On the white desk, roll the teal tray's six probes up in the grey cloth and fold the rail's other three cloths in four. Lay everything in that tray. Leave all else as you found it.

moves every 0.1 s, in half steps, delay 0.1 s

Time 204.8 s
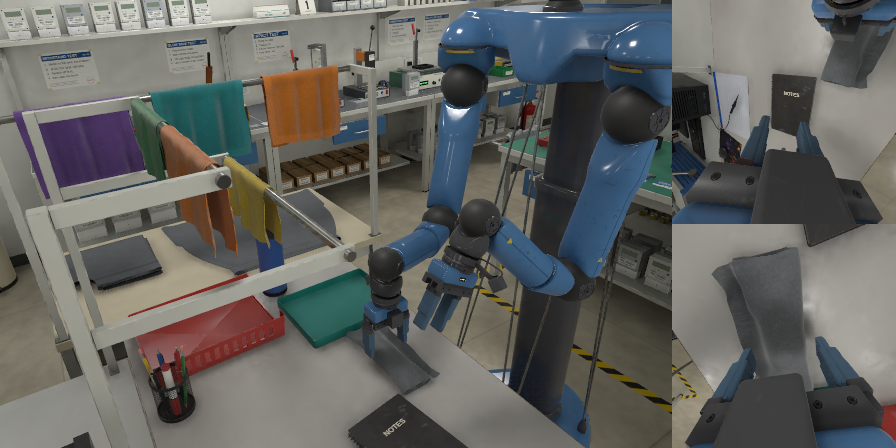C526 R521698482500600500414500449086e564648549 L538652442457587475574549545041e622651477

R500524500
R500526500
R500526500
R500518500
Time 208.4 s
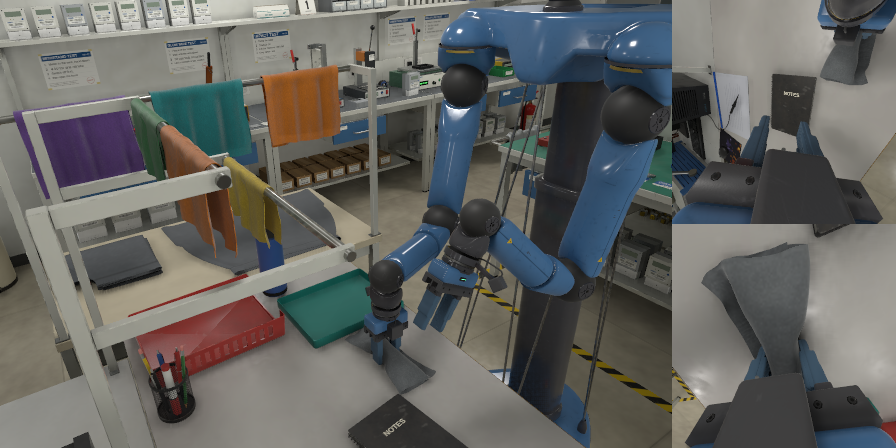C526 R521705482500600500414500449041e565648549 L538652442457587475574549545041e622651477

R502504501501500498490
hold
R502504501500500500500
hold
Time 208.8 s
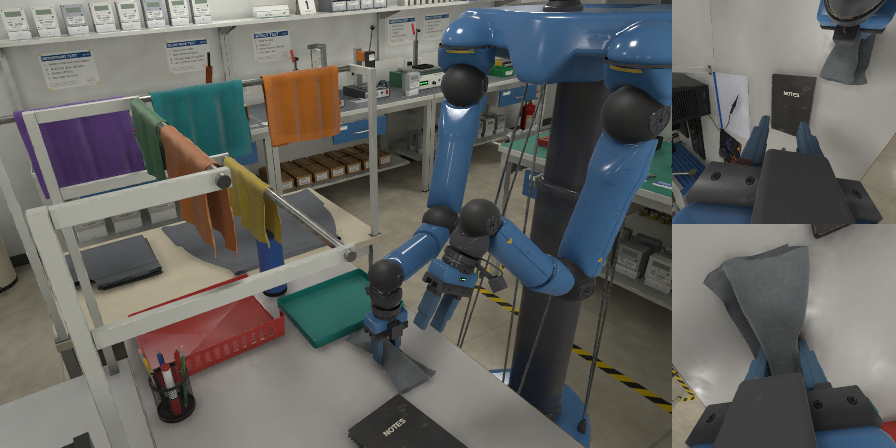C526 R521705482500600500414500449040e565648549 L538652442457587475574549545041e622651477

hold
hold
hold
hold
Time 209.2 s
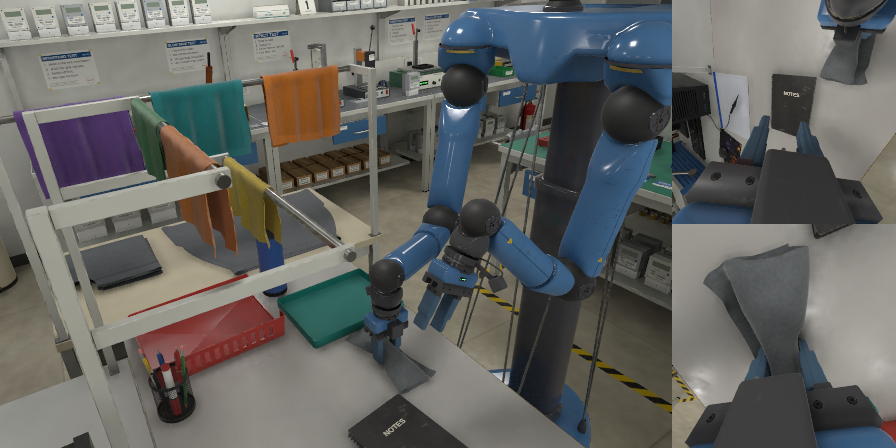C526 R521705482499600500414499449040e565648549 L538652442457587475574549545041e622651477

hold
hold
hold
hold
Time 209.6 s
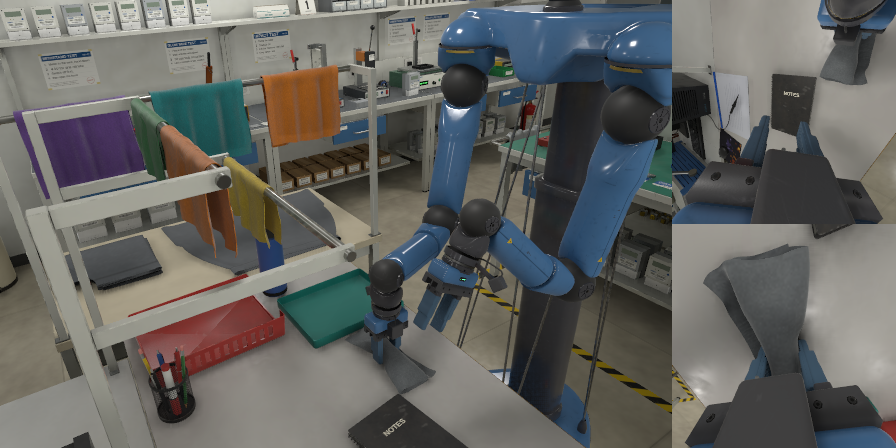C526 R521705482499600500414499449040e565648549 L538652442457587475574549545041e622651477

hold
R501506503500500500490
R501506503500500500490
R501504503501500498490
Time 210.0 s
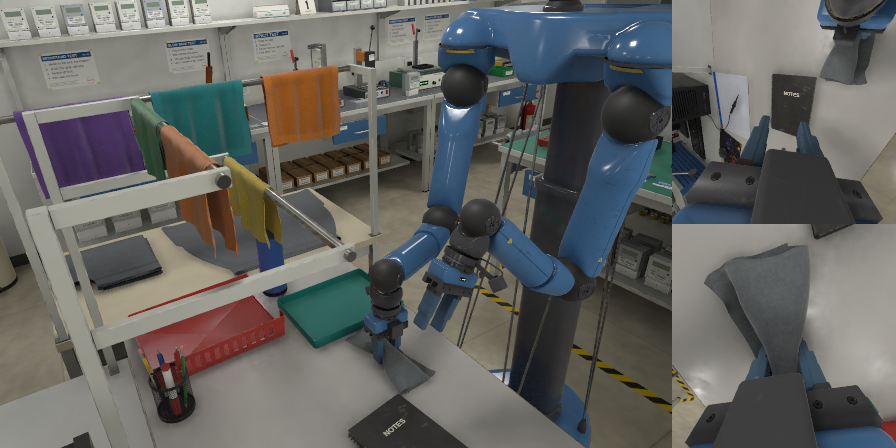C526 R521705482500600499414499449039e565648549 L538652442457587475574549545041e622651477

hold
R500502500
R502498501
R502494501
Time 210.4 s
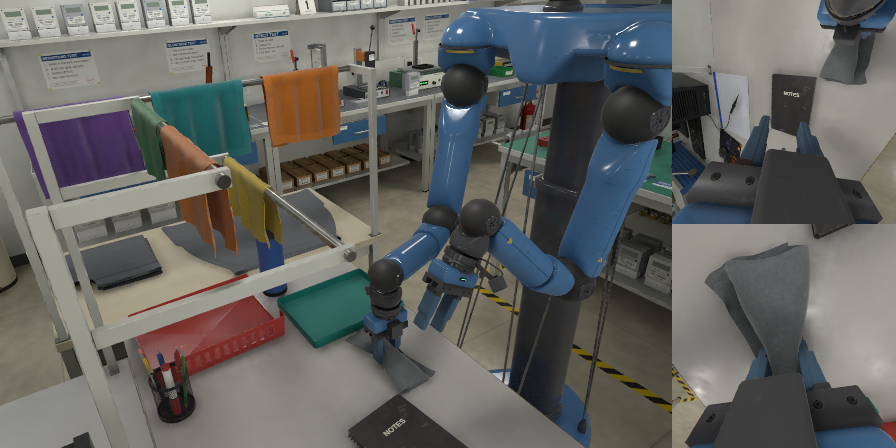C526 R521705482500600500414500449038e565648549 L538652442457587475574549545041e622651477

R500490500
R497490498
R498490499
R500490500500500500490
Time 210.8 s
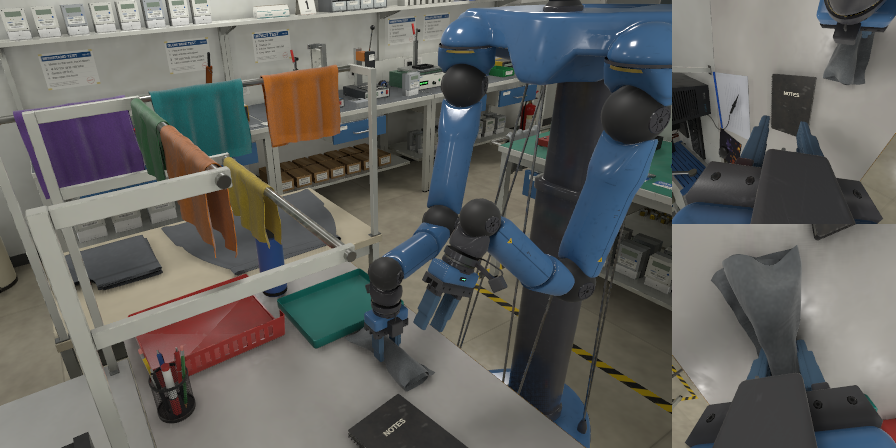C526 R521703482500600500414500449028e565648549 L538652442457587475574549545041e622651477

R502488501500500500490
R502492501500500500490
R500496500
hold
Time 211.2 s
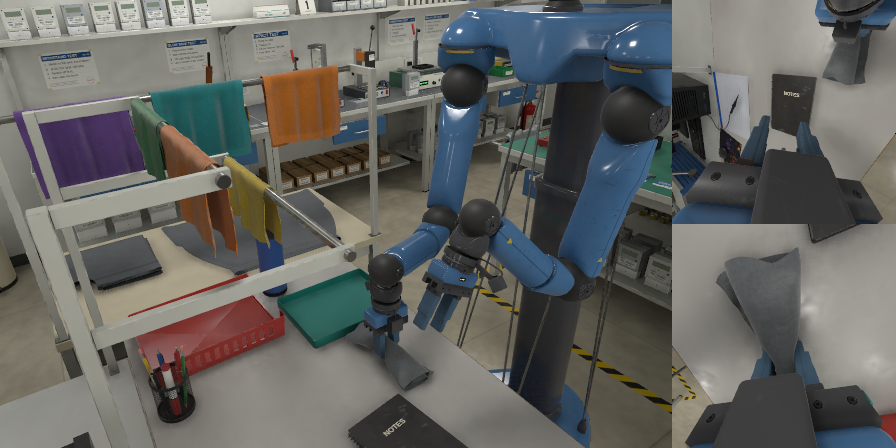C526 R521701482500600500414500449029e565648549 L538652442457587475574549545041e622651477

R500500500500500500490
R501502503500500500490
R501502503500500500490
hold
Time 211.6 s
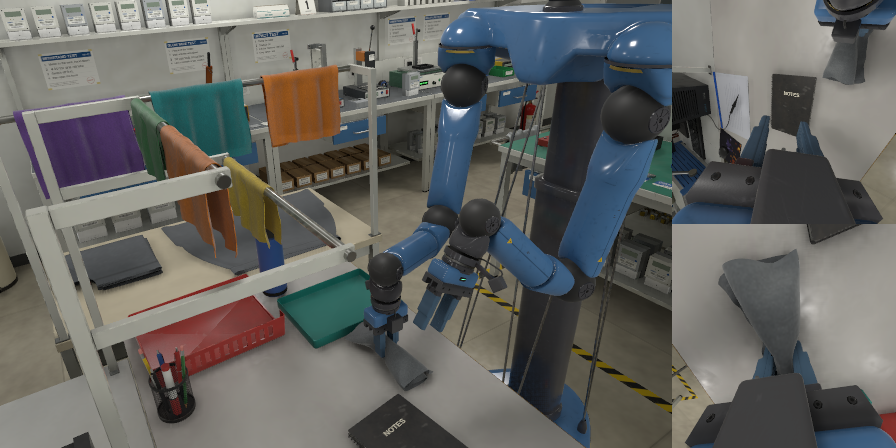C526 R521701482500600500414500449025e565648549 L538652442457587475574549545041e622651477

R500504500
hold
hold
R501494503500502500500
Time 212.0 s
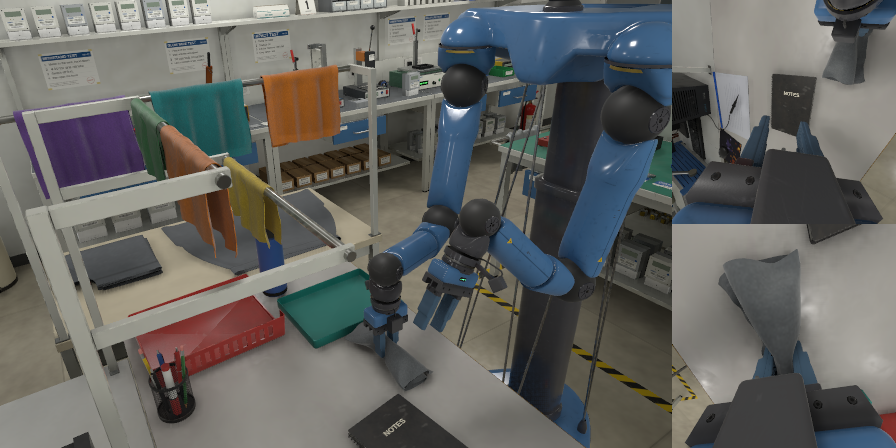C526 R521701482500600500414500449025e564648549 L538652442457587475574549545041e622651477

R500484504500504500500
R498480503500504500500
R498478503500504500500
R498478503500506500500
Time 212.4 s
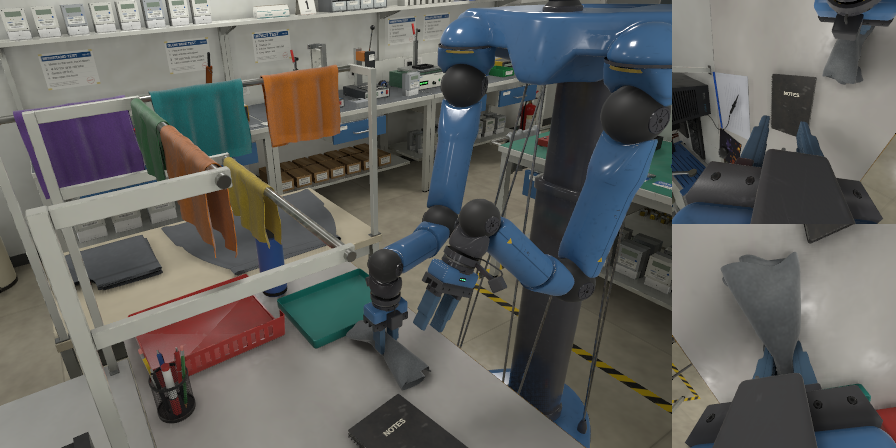C526 R521698483500600500413500450025e565648549 L538652442457587475574549545041e622651477

R499478506
R498476503500504500500
R498478503500506500500
R498478503
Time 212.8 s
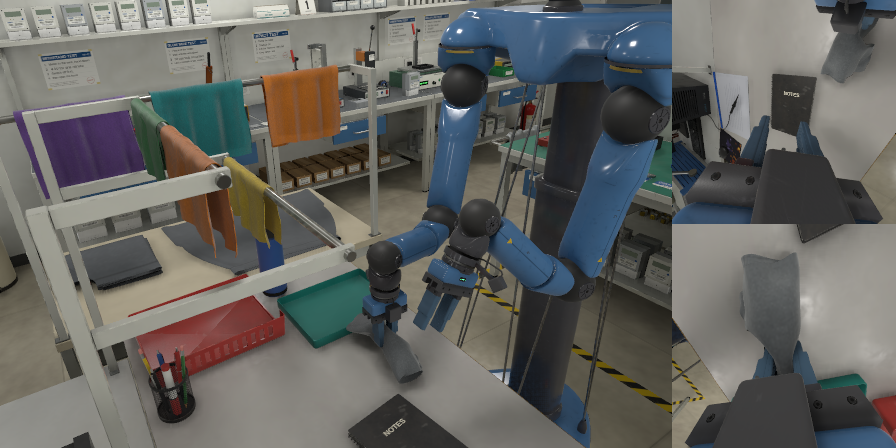C526 R521694484500600499411500453025e564648550 L538652442457587475574549545041e622651477

R500478504502504501500
R500478504502504501500
R500480504501504498500
R498488503
